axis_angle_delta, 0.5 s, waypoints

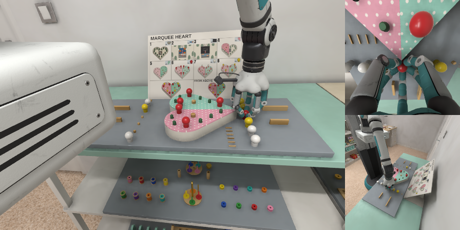R 638 -190 845, 0 0 -100, 81 -59 0, 17, tips 0 -17 145, 16 -5 145, 10 13 146, -10 14 146, -16 -5 145. Base. Camera 58 -228 1179, 75 42 -52, 45 -89 -8

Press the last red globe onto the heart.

position: -1.4 1.9 7.1; rotation: -0.01 -0.01 -1.00 3.4; gripper: 1.7; thumb: 0.0 2.6 -1.8; index: -3.5 1.0 -2.9; middle: -2.2 -3.0 -3.0; ring: 2.2 -3.0 -3.0; little: 3.3 1.1 -2.8
